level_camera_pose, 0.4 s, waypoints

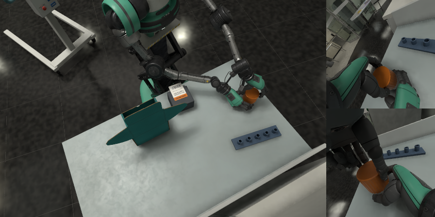R 377 1074 560, 80 57 18, 22 0 -98, 56, tips 15 12 124, 24 83 125, 7 84 125, -10 43 56, -22 42 51. L 376 1000 557, 0 100 1, -98 0 21, 70, tips 15 -5 124, 24 -90 125, 6 -91 125, -10 -40 62, -21 -40 56. Base. Camera 1099, -8 89 44, 100 9 0
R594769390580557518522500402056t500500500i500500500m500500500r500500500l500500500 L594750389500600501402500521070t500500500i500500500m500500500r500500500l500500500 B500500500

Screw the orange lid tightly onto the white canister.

R594769390580557518522500402042t503538490i498480497m500481496l501499501 L594750389500600501402500520076t500501500i500499500m500499500r500500503l500501503
